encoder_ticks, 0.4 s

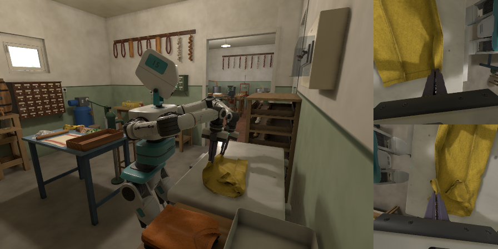R joints 106 29 -95 93 -71 96 -23, 440 -119 966, -11 -3 -99, 99 -4 -10, 4. L joints 110 29 -115 87 -61 85 -40, 453 160 900, -23 1 -97, -97 1 23, 3. Torso joints 304. Base. Camera 640 -1013 1388, -34 91 -24, 94 35 -1
3259,2375,969,3111,1243,3146,1788,4,3297,2380,740,3037,1350,3018,1588,3,304,0,0,2048

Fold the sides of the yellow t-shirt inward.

3229,2295,969,2917,1215,3187,1553,5,3263,2337,747,2919,1382,3075,1526,6,304,0,0,2048
